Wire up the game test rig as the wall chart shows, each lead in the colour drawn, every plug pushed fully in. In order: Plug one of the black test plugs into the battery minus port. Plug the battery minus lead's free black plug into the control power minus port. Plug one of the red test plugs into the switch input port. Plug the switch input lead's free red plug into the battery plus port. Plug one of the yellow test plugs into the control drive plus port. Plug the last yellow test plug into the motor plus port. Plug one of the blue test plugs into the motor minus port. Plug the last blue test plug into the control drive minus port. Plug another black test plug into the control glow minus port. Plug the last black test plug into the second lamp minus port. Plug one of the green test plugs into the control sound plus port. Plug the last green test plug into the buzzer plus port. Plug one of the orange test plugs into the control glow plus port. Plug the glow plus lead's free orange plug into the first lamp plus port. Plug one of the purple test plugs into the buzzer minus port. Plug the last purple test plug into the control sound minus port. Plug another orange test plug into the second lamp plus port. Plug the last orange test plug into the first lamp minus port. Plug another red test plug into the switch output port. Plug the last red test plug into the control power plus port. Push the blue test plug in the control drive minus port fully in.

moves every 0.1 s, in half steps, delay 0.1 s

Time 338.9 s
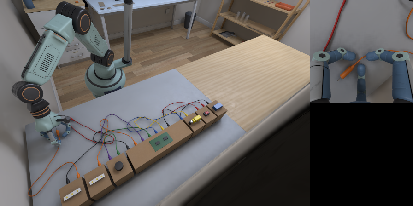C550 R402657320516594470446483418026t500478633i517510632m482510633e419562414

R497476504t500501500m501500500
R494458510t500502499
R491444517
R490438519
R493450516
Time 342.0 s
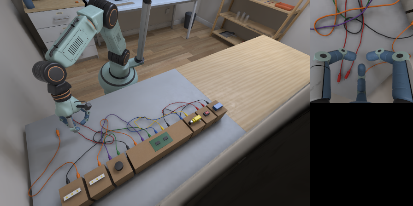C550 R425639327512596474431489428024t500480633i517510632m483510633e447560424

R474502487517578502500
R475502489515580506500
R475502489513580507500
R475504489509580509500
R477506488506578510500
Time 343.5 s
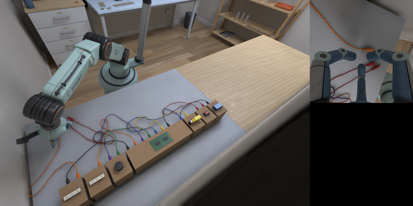C550 R403644319461591515483477596024t500480633i517510632m483510633e442586395

R487514498
R497504502499502503500
hold
hold
R508484510
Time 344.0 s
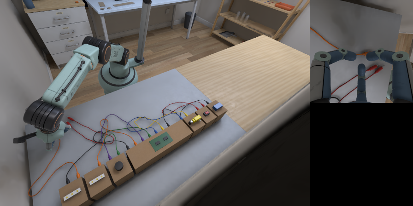C550 R400646319459590516490478597024t500480633i517510632m483510633e441587395

R516468525
R526462547
R534468561
R535474563
R531482556
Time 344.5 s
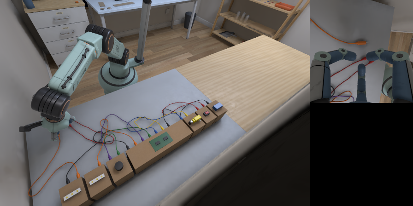C550 R407638330459590516490478597024t500480633i517510632m483510633e447572407

R525488541
R518492529
R509498516
hold
hold
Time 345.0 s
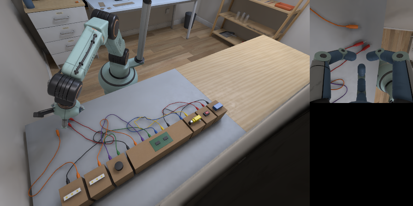C550 R411636339459590516490478597024t500480633i517510632m483510633e450567414

hold
hold
B500499500
B500496500
B499489500
R499500498 B499481500
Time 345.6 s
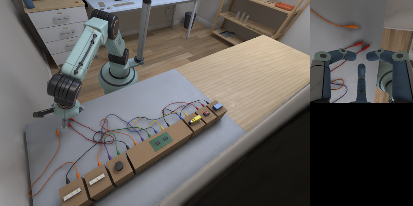C550 R411636338459590516490478597024t500480633i517510632m483510633e450567413

B499474500
B499471500
B499468501
B499468501
B499470500
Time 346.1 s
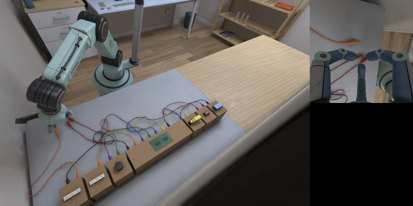C550 R398636330459590516490478597024t500480633i517510632m483510633e435567404

B499475500
B499481500
B500489500
hold
hold
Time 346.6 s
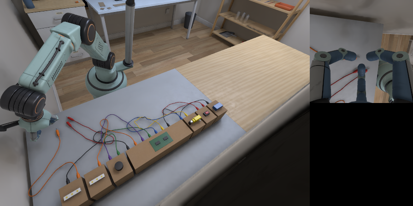C550 R389636324459590516490478597024t500480633i517510632m483510633e427567399

hold
hold
hold
hold
R512500498507482496500
R522500495517460493500
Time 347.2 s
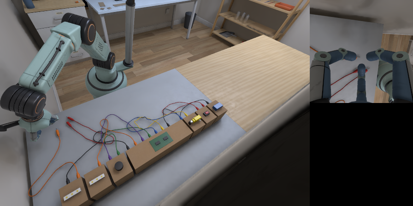C550 R389636324459590516490478597024t500480633i517510632m483510633e428567399

R519500496526444490500
R511502499532434487500
R506504499535430485500
R506504499535428485500
R505504497534426483500
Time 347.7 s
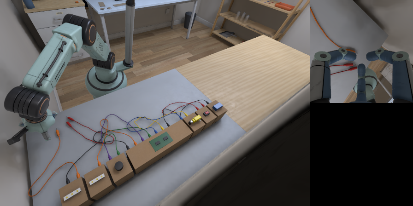C550 R393637323460590517436459565024t500480633i517510632m483510633e429568398

R503504498534426483500
R503504498532428484500
R504504500532428484500
R504504500534428483500
R503504498534428483500
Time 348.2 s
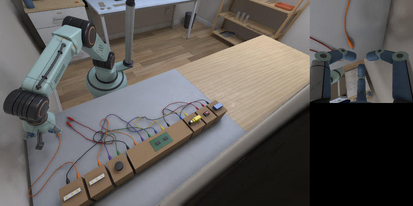C550 R394637323462591519408461503024t500480633i517510632m483510633e428569397

R503504498531428482500
R504502500533426481500
R504502500533428481500
R503504498530428481500
R503504498530428481500
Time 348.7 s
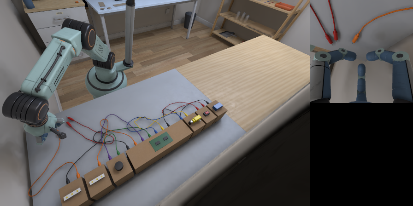C550 R396638323464591522430490429024t500480633i517510632m483510633e428571395

R504504500532426480500
R503504498530428481500
R503502498529426479500
R504502500529426479500
R503504501529428479500
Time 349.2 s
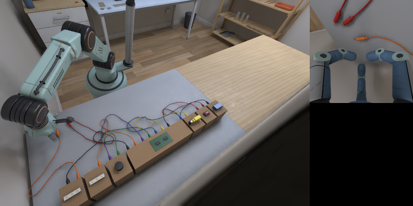C550 R397639323466591524486520403024t500480633i517510632m483510633e428572394

R502504499529428479500
R503504498529428479500
R504504500529426477500
R504504500529426477500
R502504499529426477500
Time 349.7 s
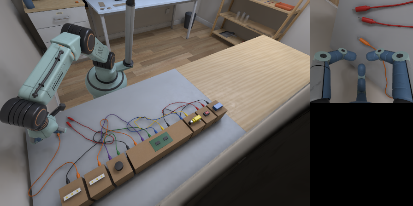C550 R398640322468591526554540426024t500480633i517510632m483510633e427573392

R503504498529428477500
R504504500528428475500
R504506500528428475500
R502504499528428475500
R503504498527428474500
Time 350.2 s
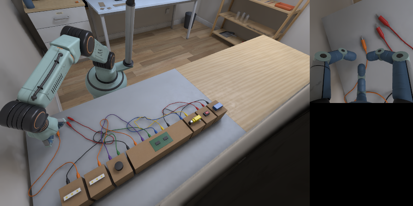C550 R399641322471591529594534490024t500480633i517510632m483510633e427575390

R504504500525428475500
R504506500525428475500
R503506498526428472500
R502506499526428472500
R503506501521434477500
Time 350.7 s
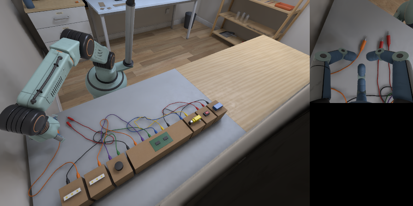C550 R400643322473591532582504558024t500480633i517510632m483510633e426577388

R504506500518444479500
R505512502515458482500
R504516503514472488500
R503512501509486495500
hold
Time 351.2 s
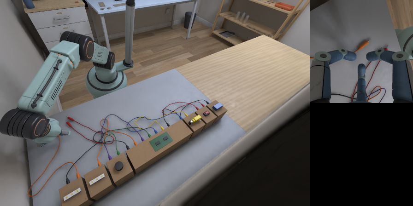C550 R401645323474590535546479587024t500480633i517510632m483510633e426579387

hold
hold
R493522508
R485542515499498498500
R485542515
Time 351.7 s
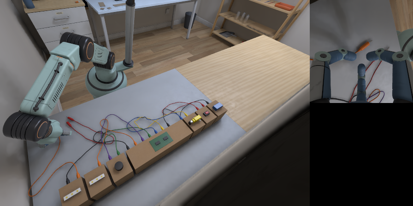C550 R400650324474590535543478587024t500480633i517510632m483510633e426579387

R489532513
R493524508
R494516506
R496510505
R499506503
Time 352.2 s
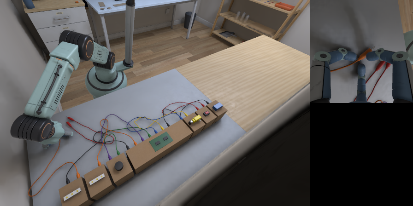C550 R398656326475590535543478588024t500480632i517510632m483510633e426578388

hold
R500504500
hold
Rm499499501
Rt500504501i496498500m503497501
hold
Rt500504500i496498500m504497500
R500504500t500504500i496497500m504497500
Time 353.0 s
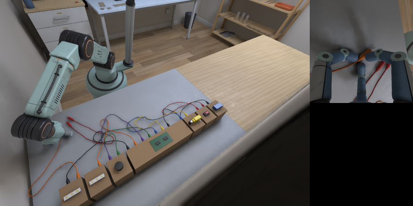C550 R398656326475590535543478588017t500484633i515509632m486508633e426578388

Rt500504500m504497500
Rt500504500i496498500m504497500
Rt500504500i496498501m504497500
Rt500499500m505498500
Rt500499500i496498501m501500500
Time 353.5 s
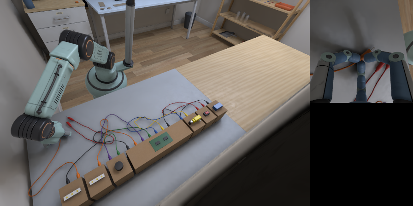C550 R398656326474590535543478588007t500488633i512507632m492505634e426578388

Rt500502499i499499500m502499498
Rt500505498i497498498m505497496
Rm505497496
hold
hold
Ri498500500
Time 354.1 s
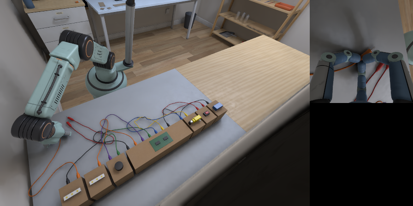C550 R398656326474590535543478588005t500489633i510505630m493505633e426578388

Ri499500501m504496496
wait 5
Rt500504497i500501502m504495496
hold
hold
hold
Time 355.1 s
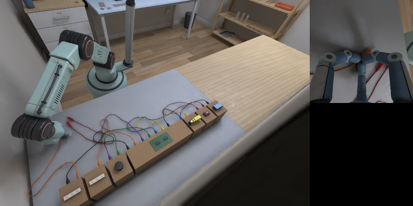C550 R398657326474590535543478588004t500489633i509505629m493506633e426578388

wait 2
R500500500
R500496500
R500488500i501501503
R501478502t500503497m503495496
R500470500t500503498
R500466500i499499499m504497497
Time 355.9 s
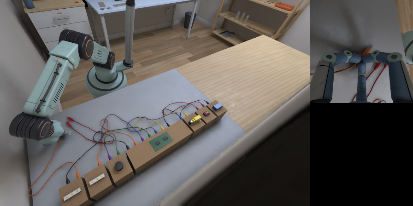C550 R398653327474590535543478588005t500490632i510506632m492505633e426577389

R500464500t500503499
R500468500
R500482500
R500494500
hold
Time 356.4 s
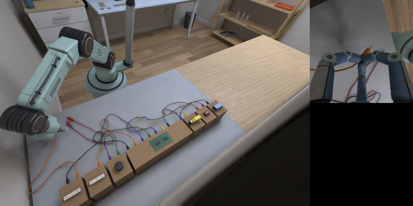C550 R398646326475590535543478588004t500490633i510506631m493506633e425576390

hold
R514488492489510501500t500504497i496498498m506495495
R531476485477522499500t500505497m507495495
R538478481468542495500
R538488481463560491500i497498498
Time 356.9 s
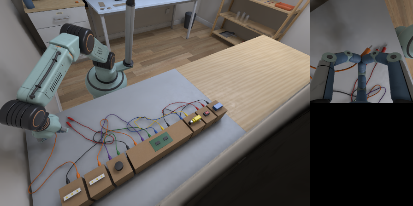C550 R402643324478594527553488584002t500491632i507504630m493506633e426573392

R535494481465568487500t500505497i497498498m507494494
R533496481469570485500t500506496i496498497m508493493
R531498482472574483500t500507496i495497497m509493493
R531500485477574483500m510492492
R528500484480574481500
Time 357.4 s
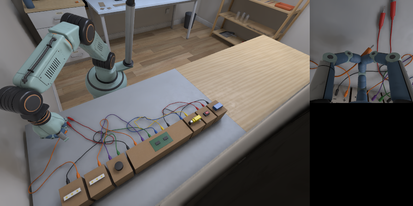C550 R413642318502600503596497528001t500491633i507504630m493506633e427566401

R528500484483576477500t500507495i495497497
R526500485486574476500
R528502484490574474500
R528502484492574473500
R526504485493574472500
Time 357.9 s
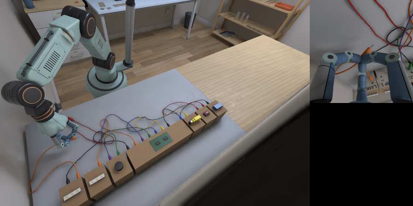C550 R420642313518597485592478467001t500491633i507503630m494506633e427563405

R526502485497572470500
R526504485499572466500
R527504483501572465500
R527504483501572465500
R530504483505572463500
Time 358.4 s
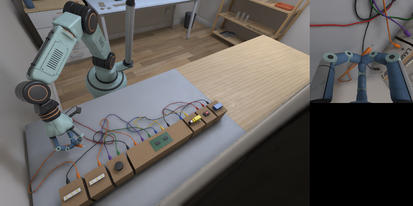C550 R428643309529590467541457419001t500491633i507503630m494506634e428560409

R530506483506570462500
R530506481507568459500
R529506479507566459500
R529506479507558464500
R528508480508548468500
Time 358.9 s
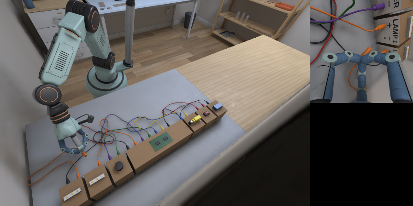C550 R436645303534581452469462413001t500491633i507503630m494506634e430559411

R523508480504534475500
R521508479503520485500
R511504487501508493500t500507496i496498498m509493493
R504502495t500506496i497499498m508493494
hold
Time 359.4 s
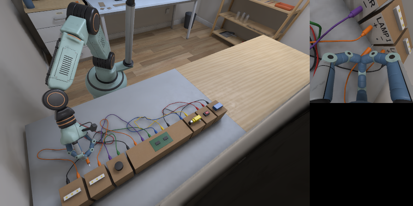C550 R441646298535577447444472422001t500491633i507503630m494506634e431560409

Rt500506496
R502500499
R507500492503502501500
R514502483504504503500
R518502479505504502500
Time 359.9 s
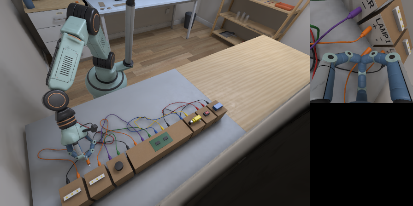C550 R443646296534578448444473422001t500491633i507503630m494506634e432561408

R518502479505504502500
R510504485
R501506490
R498506492
R499508494
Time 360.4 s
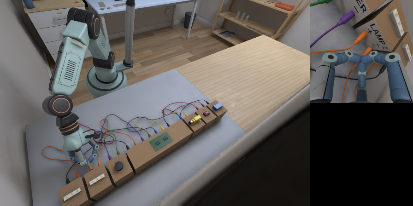C550 R445648293532580449442474422001t500491633i507503630m494506634e432563405

R499508494
R499506494
R502502495
R504498495
R506496494
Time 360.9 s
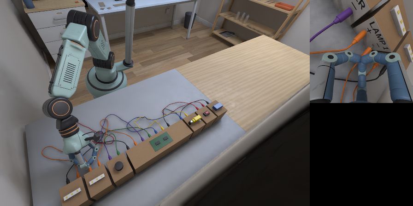C550 R445649291532580449442474422001t500491633i507503630m494506634e432565403

R508496493i496498498m509493493
R506498494t500507495i495498497m510492492
Rt500508495i494497496m511492491
hold
hold
R504500495496500497500t500512491i489494491m516489485
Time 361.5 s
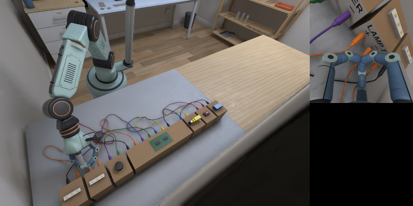C550 R446648291532580449442474422000t500491633i507503630m493506634e432565402

R505500493493500495500t500517486i483491484m522485477
R506498490492500493500t500518485m523485476
R506500490490500494500i483491484
R508502489490500494500
R508500486490500494500
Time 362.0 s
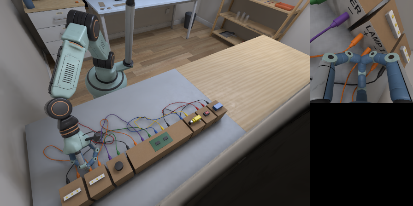C550 R446648290536576445441472424000t500491633i506503630m493506634e432565403

R508500486
R508498489
R505500493
R503500496
hold
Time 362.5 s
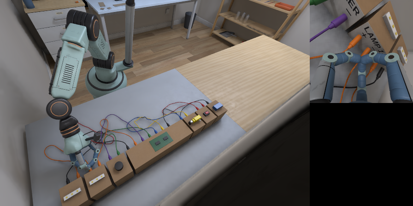C550 R447648289537572442441471425000t500491633i506503630m493506634e432565403

hold
R502500499t500515487i485492486m521486479
R500500500t500505494i495497494m509493489
R499500503t500493499i507504501m495501497
R497498506t500489500i511507503m489504499
R492496511t500488501m488505500
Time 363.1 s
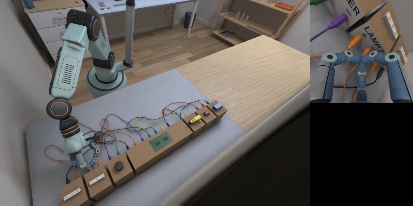C550 R447648289537572442441470425002t500490632i507503629m493506632e432564403

R491492517t500490501m492504501
R487482530504506500500
R485468543511512499500t500499500
R484456557520522498500t500502500
R486454565530534497500t500503500m501500500
